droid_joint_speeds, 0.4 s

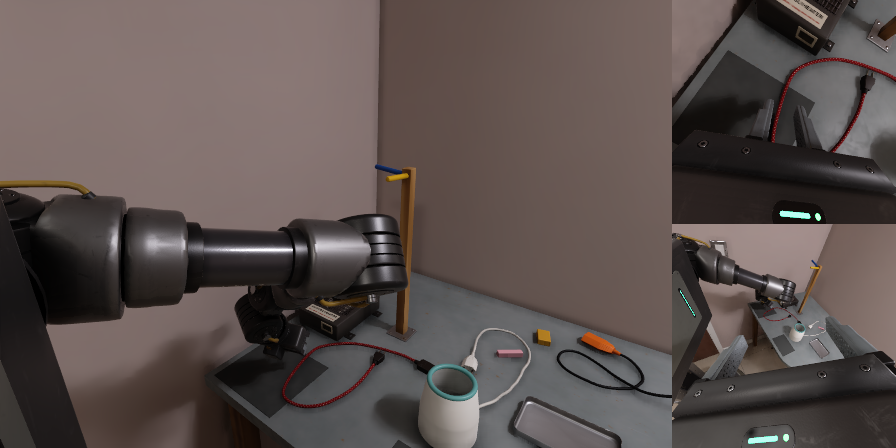R joints 93 48 -30 133 -63 26 -84, 372 -109 1407, 13 91 -40, 91 5 42, 110. L joints 79 3 127 110 30 -52 46, 401 601 852, 40 45 -80, 75 -66 0, 30. Torso joints 808. Base. Camera 244 -111 1427, 33 88 -36, 93 -36 -2

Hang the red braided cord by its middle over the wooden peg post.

[0.00, 0.00, 0.00, 0.00, 0.00, 0.00, 0.00, 0.00, -0.02, 0.00, 0.02, -0.03, -0.04, 0.00, 0.04, 0.73, 0.000, 0.000, 0.000, 0.000]
